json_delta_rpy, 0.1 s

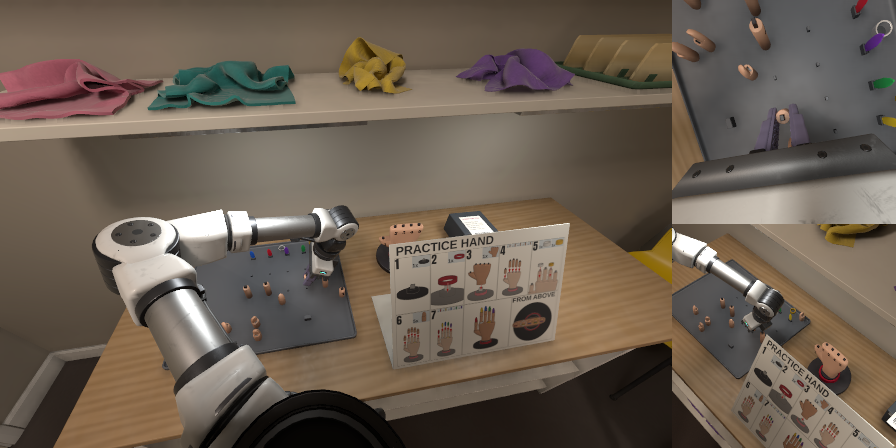R 669 1 52, 3 42 -91, 100 -7 0, 15. Base. Camera 253 -13 629, 73 -12 -67, -16 -99 0

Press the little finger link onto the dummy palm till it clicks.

{"arm": {"position": {"x": 2.8, "y": -9.4, "z": 7.6}, "rotation": {"roll": 0.0, "pitch": 0.0, "yaw": -7.4}, "grip": 0.00}}
